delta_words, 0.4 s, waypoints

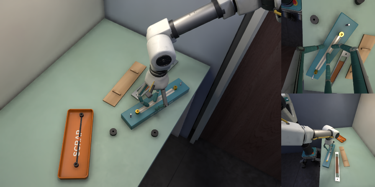R 91 839 541, 0 100 0, -62 0 79, 29, tips 0 -22 200, 17 10 199, -19 10 199. Base. Camera 881, 4 82 58, 100 -5 0

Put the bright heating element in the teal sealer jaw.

R right 1 down 5 tipaway 0 open 5t500498500i505503501m499502501 B500500500
